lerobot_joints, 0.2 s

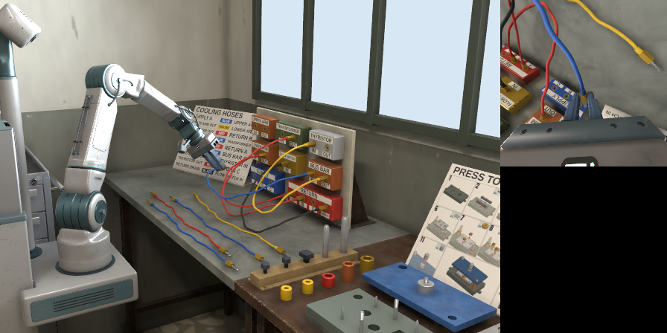R joints -47 21 -20 102 -37 41 25, 597 193 122, 55 -27 -79, -34 79 -50, 15. Torso joints 380. Base. Camera -266 -1459 611, 50 83 -25, 86 -51 0
{"j1.pos": -46.8, "j2.pos": 21.4, "j3.pos": -19.5, "j4.pos": 101.6, "j5.pos": -36.7, "j6.pos": 41.4, "j7.pos": 24.5, "grip.pos": 13, "t1.pos": 379.8, "forward.pos": 0.0, "left.pos": 0.0, "turn_left.pos": 0.0}

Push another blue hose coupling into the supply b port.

{"j1.pos": -50.5, "j2.pos": 26.4, "j3.pos": -24.0, "j4.pos": 98.2, "j5.pos": -41.3, "j6.pos": 45.4, "j7.pos": 35.7, "grip.pos": 0, "t1.pos": 379.8, "forward.pos": 0.2, "left.pos": 0.0, "turn_left.pos": 0.0}
